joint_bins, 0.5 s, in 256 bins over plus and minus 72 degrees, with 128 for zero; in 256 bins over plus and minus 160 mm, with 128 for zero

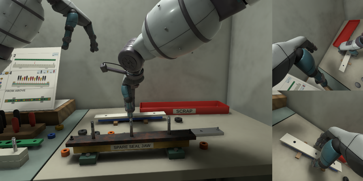R joints 129 13 -113 95 58 -46 66, 757 193 47, 2 1 -100, 82 57 2, 59, tips 21 18 153, 33 97 155, 9 98 154. L joints 79 45 -7 119 52 -115 28, 677 360 312, 0 0 -100, -100 0 0, 119, tips 21 13 152, 30 -130 154, 6 -130 154. Torso joints 360. Base. Camera 231 -173 242, 83 53 -17, 53 -85 -3

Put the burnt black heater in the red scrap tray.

140 137 131 146 134 122 131 128 128 128 128 128 128 128 128 128 128 128 128 128 128 128 128 128 255 128 128 128 128 128 128 128 128 128 127 128 128 128
